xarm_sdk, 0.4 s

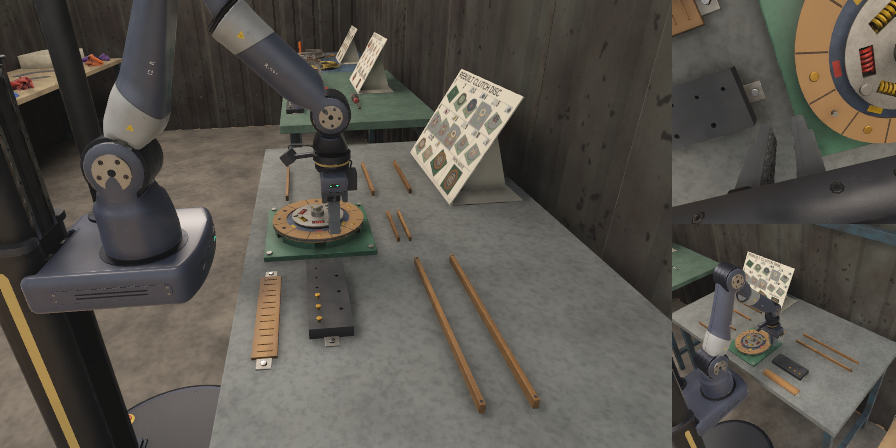R 435 -7 83, 0 1 -100, 1 100 1, 18. Base. Camera 386 -814 498, 6 89 -46, 100 -8 -3
arm.set_servo_cartesian([434.6, -7.5, 82.7, 179.4, 0.1, 179.3])
arm.set_gripper_position(139)
base.move(0.0, 0.0, 0.0)

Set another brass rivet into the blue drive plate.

arm.set_servo_cartesian([408.6, -101.6, 83.0, 179.8, 0.1, 179.3])
